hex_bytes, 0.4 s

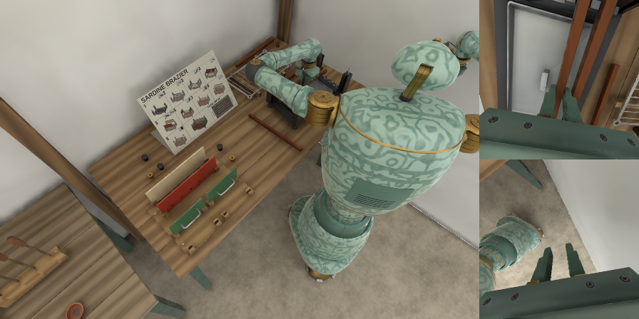R 837 918 928, 0 100 0, 86 0 50, 25. L 281 1018 1053, 0 100 0, -62 0 79, 14. Base. Camera 1912, -3 85 52, 100 4 0

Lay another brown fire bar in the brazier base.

800800800800800800C677FD7F97B9800800800BD3800800800
